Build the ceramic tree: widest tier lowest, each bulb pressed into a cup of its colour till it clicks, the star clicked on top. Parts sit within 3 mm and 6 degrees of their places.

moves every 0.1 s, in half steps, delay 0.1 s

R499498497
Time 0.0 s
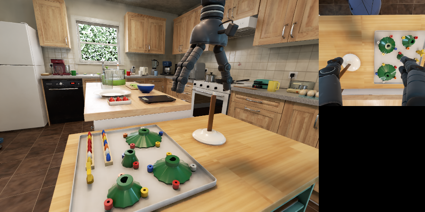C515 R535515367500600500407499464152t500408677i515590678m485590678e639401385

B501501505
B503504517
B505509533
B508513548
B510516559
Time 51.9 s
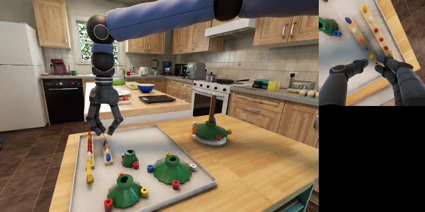C515 R449566389497600499402497519018t500479677i515520678m485519678e556447394

R501522498
R501514498t500506500i500495500m500496500
R501506498t500506500i500494500m500495500
Rt500505500i500495500
R500498496t500506500i500499500m500495500
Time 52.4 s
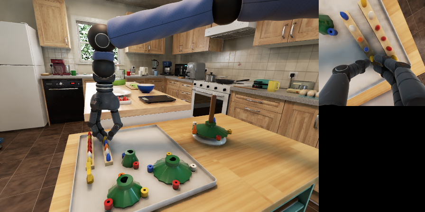C515 R449570390497600499402497519005t500486677i515514679m485514678e556450394

Rt500500499m500495500
Rm500495500
Rt500504499i500495499m500500499
Rt500509498i500493498m500498499
Rt500512496i500491497m500496498
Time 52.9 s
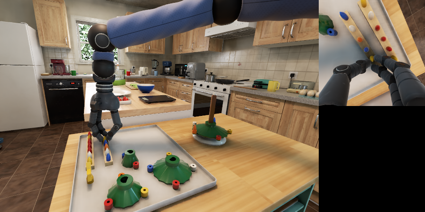C515 R449570389496600499402497519001t500488677i515514679m485509677e556450394

Rt500511495i500490496m500495498
Ri500488495
R501496498t500509496
R501488498
R501480498
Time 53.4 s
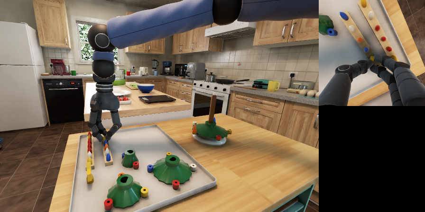C515 R449570389497600499402497519000t500491676i515515679m485505676e556450394

R501468498
R501456496
R510438495
R527428496e523456507
R562442496
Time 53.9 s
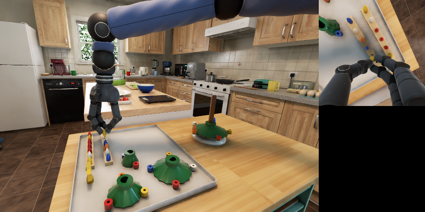C515 R450559389496600499402497519000t500491676i515515679m485505676e560441395

R593466493
R608486493
R611494491e589492547
R611498491e588494543
R611496491e592494540
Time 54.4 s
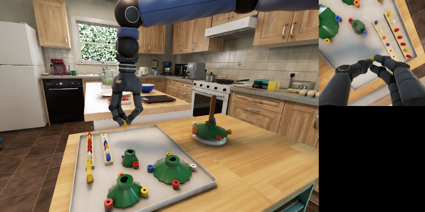C515 R476552388496600499402496519000t500491676i515515679m485505676e585436408

R611496491
R612496492e591496531
R612496492e589470519
R611494491e589464513
R611494490501500498500e593480515
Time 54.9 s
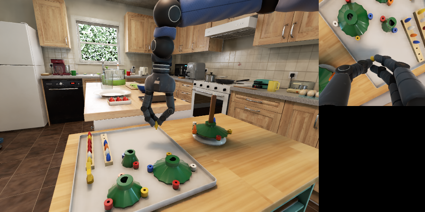C515 R506552387496600499402496519000t500491676i515515679m485505676e610430415

R613496490
R611496491
R611496491
R611494491e604506508
R610494493t500508497i500486494e606504503
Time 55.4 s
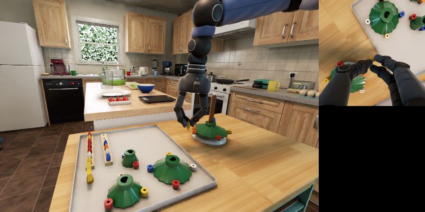C515 R536551385495600500402496519000t500491676i515515679m485505676e638430419

R610494493e610510500
R609494495e611520496
R609494506e619522491
R607496518e622528485
R591496542e617530481
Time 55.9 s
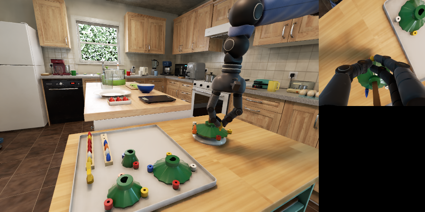C515 R566550385496600500402496519000t500490677i515514679m485505676e671434417

R572496564e598530480
R545498571e570524484
R523500567
R511504554
R507508537
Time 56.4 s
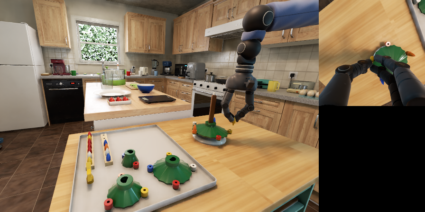C515 R580550402496600499402496519000t500490677i515514679m485505676e687440414

R504516519
R500520504
R499518497
R500512496
hold
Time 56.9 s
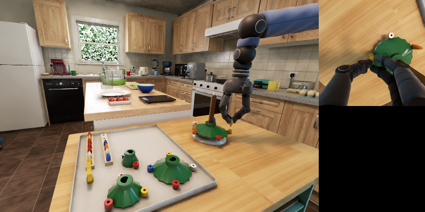C515 R581555406497600500402497519000t500490677i515514679m485505676e687442414

hold
hold
hold
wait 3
R502502501499500502500
R506508502498500506500
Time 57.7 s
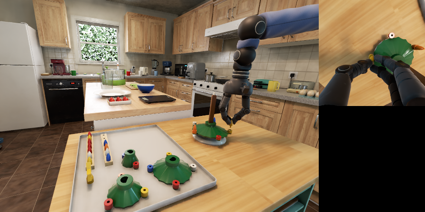C515 R581556406496600499402496519000t500490677i515514679m485505676e688443414

R507510503497500507500
R505508504498500506500
R501506503500500504500
R500506500
R501504498500500500500e503500499
